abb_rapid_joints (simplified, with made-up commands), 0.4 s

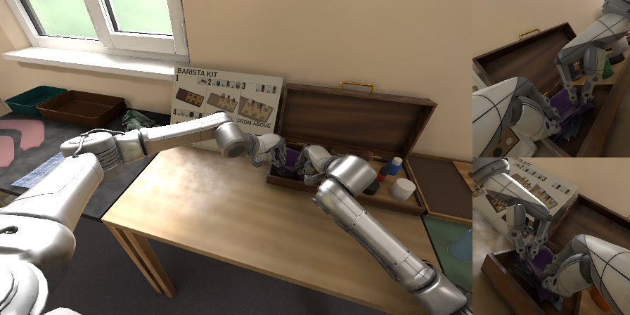R joints 36 27 -43 109 13 -63 46, 686 -31 45, 29 23 -93, 87 33 36, 0, tips 17 43 135, 26 56 136, 3 51 135, -11 46 60. L joints 57 47 -58 89 -121 31 -155, 701 41 46, 22 -33 -92, -77 51 -37, 0, tips 17 -40 135, 25 -54 135, 8 -54 136, -11 -47 60. Torso joints 643. Base. Head 17 41. Camera 136 25 549, 71 22 -66, 29 -96 0
T_ROB_R: MoveAbsJ [36.3,26.7,-43.4,109.2,12.8,-62.6,45.6], v10, fine, tool0;
T_ROB_R: g_MoveTo 0.0;
T_ROB_R: Set_thumb [17.3,43.4,134.9];
T_ROB_R: Set_index [26.1,56.0,136.3];
T_ROB_R: Set_middle [2.9,51.4,135.0];
T_ROB_R: Set_ring [-10.8,46.3,60.1];
T_ROB_L: MoveAbsJ [56.9,47.0,-57.7,89.4,-121.4,30.8,-155.2], v10, fine, tool0;
T_ROB_L: g_MoveTo 0.0;
T_ROB_L: Set_thumb [16.7,-40.3,135.5];
T_ROB_L: Set_index [25.3,-53.5,135.5];
T_ROB_L: Set_middle [7.9,-53.9,136.4];
T_ROB_L: Set_ring [-10.8,-47.0,60.3];
Set_torso [642.5];
Set_base [0.0,0.0,0.0];
Set_head [17.1,41.3];

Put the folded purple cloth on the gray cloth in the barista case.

T_ROB_R: MoveAbsJ [37.0,26.4,-43.4,108.3,13.3,-62.5,45.4], v20, fine, tool0;
T_ROB_R: g_MoveTo 3.5;
T_ROB_R: Set_thumb [16.8,41.6,134.3];
T_ROB_R: Set_index [25.8,60.9,136.4];
T_ROB_R: Set_middle [6.8,59.8,135.4];
T_ROB_R: Set_ring [-10.7,43.6,70.9];
T_ROB_L: MoveAbsJ [57.6,46.5,-58.0,88.4,-120.8,30.8,-155.7], v20, fine, tool0;
T_ROB_L: g_MoveTo 1.5;
T_ROB_L: Set_thumb [17.3,-42.2,134.4];
T_ROB_L: Set_index [25.9,-59.6,135.8];
T_ROB_L: Set_middle [7.4,-59.3,135.0];
T_ROB_L: Set_ring [-10.8,-44.7,70.0];
Set_base [-0.1,0.1,0.0];
